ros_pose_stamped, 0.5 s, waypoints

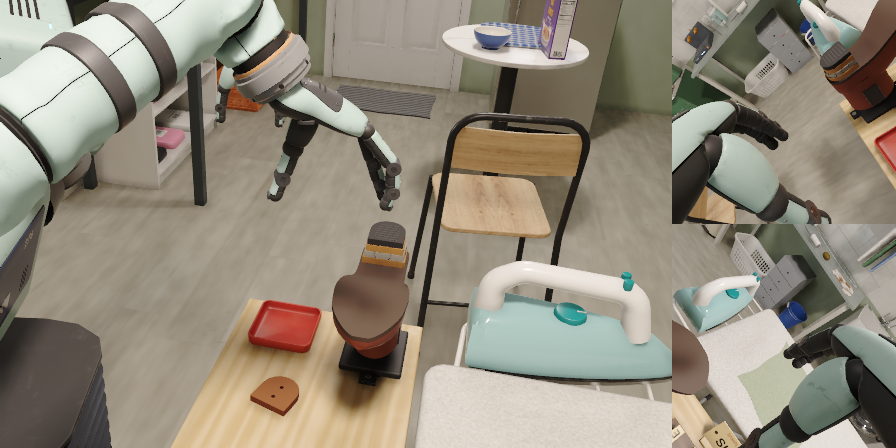R 542 -182 383, 0 0 -100, 100 0 0, 81, tips 13 -10 103, 18 89 104, 3 90 105. L 443 196 303, -1 0 -100, -100 3 1, 71, tips 13 3 105, 18 -80 106, 3 -81 105. Base. Camera 510 -736 673, 6 86 -50, 100 -4 5
right_pose: {position: {x: 0.5419, y: -0.1820, z: 0.3829}, orientation: {x: -0.707, y: -0.707, z: 0.001, w: 0.000}}
right_gripper: {position: 0.0806}
right_thumb: {thumb_x: 0.0126, thumb_y: -0.0103, thumb_z: 0.1033}
right_index: {index_x: 0.0178, index_y: 0.0890, index_z: 0.1043}
right_middle: {middle_x: 0.0034, middle_y: 0.0896, middle_z: 0.1053}
left_pose: {position: {x: 0.4430, y: 0.1955, z: 0.3035}, orientation: {x: 0.695, y: -0.719, z: -0.002, w: 0.003}}
left_gripper: {position: 0.0709}
left_thumb: {thumb_x: 0.0129, thumb_y: 0.0027, thumb_z: 0.1047}
left_index: {index_x: 0.0177, index_y: -0.0802, index_z: 0.1057}
left_middle: {middle_x: 0.0035, middle_y: -0.0815, middle_z: 0.1052}
base: {forward: 0.0000, left: 0.0000, turn_left: 0.000}

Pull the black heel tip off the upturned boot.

right_pose: {position: {x: 0.5420, y: -0.1827, z: 0.3828}, orientation: {x: -0.707, y: -0.707, z: 0.001, w: 0.001}}
left_pose: {position: {x: 0.5368, y: 0.1272, z: 0.2871}, orientation: {x: 0.653, y: -0.758, z: -0.002, w: 0.000}}
left_gripper: {position: 0.0568}
left_thumb: {thumb_x: 0.0129, thumb_y: -0.0020, thumb_z: 0.1046}
left_index: {index_x: 0.0177, index_y: -0.0777, index_z: 0.1046}
left_middle: {middle_x: 0.0035, middle_y: -0.0758, middle_z: 0.1052}
base: {forward: 0.0001, left: 0.0001, turn_left: 0.000}
